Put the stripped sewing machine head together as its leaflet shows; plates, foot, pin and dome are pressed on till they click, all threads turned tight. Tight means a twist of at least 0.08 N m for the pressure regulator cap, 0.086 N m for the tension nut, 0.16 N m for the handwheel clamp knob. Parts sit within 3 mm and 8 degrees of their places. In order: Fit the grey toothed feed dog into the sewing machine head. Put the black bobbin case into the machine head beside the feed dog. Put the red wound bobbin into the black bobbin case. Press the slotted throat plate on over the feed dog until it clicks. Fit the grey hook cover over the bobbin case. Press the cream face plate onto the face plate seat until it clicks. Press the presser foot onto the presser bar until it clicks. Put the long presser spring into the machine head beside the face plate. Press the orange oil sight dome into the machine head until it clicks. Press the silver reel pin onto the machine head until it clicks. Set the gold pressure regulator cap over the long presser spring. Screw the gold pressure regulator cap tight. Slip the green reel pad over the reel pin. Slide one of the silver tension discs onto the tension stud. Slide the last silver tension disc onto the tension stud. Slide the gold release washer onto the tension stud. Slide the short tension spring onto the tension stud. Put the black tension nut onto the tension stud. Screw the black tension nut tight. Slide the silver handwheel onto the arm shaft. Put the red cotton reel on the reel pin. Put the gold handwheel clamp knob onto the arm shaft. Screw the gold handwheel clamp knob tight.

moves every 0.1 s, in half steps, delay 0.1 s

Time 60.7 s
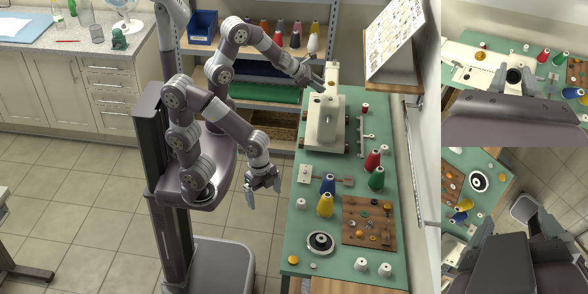C543 R525779484513599494417507445094e463692515 L598779642578562507499513401033e507695613

L486550600496480504500
L493560593495482506500
L497568585495484506500
L501574584493486505500
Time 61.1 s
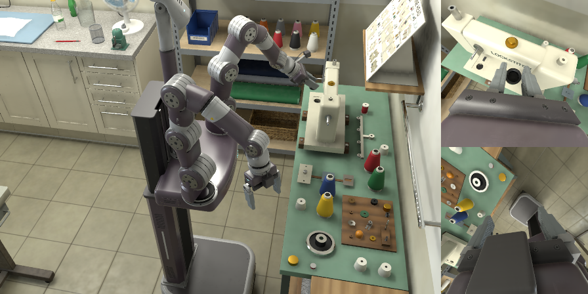C543 R525779484513599494417507445094e463692515 L596790660574566513510509401033e514699622

L502576579495488503500
L502578576495488503500
L504580573495488503500
L507580573496488502500
